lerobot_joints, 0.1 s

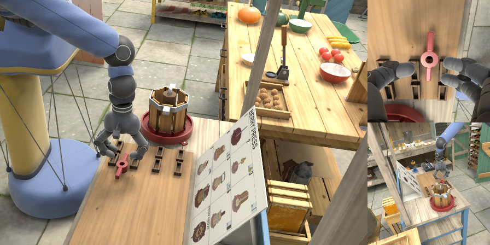R joints -13 122 -10 113 -55 18 -55, 552 -675 930, 0 0 -100, -100 9 0, 45, tips 0 -35 160, 15 33 160, -15 32 160. Torso joints 626. Base. Camera 730 -1518 1689, 1 82 -58, 99 6 10
{"j1.pos": -13.5, "j2.pos": 122.0, "j3.pos": -10.0, "j4.pos": 113.0, "j5.pos": -54.7, "j6.pos": 18.4, "j7.pos": -54.6, "grip.pos": 29, "thumb_x.pos": 0.0, "thumb_y.pos": -34.7, "thumb_z.pos": 159.8, "index_x.pos": 15.2, "index_y.pos": 32.6, "index_z.pos": 160.3, "middle_x.pos": -15.2, "middle_y.pos": 32.3, "middle_z.pos": 159.9, "t1.pos": 626.3, "forward.pos": 0.0, "left.pos": 0.0, "turn_left.pos": 0.0}

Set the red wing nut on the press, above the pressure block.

{"j1.pos": -13.8, "j2.pos": 121.8, "j3.pos": -10.0, "j4.pos": 112.9, "j5.pos": -54.6, "j6.pos": 18.1, "j7.pos": -54.6, "grip.pos": 26, "thumb_x.pos": 0.0, "thumb_y.pos": -30.7, "thumb_z.pos": 157.8, "index_x.pos": 15.2, "index_y.pos": 30.6, "index_z.pos": 159.3, "middle_x.pos": -15.2, "middle_y.pos": 31.3, "middle_z.pos": 160.2, "t1.pos": 626.3, "forward.pos": 0.0, "left.pos": 0.0, "turn_left.pos": 0.0}
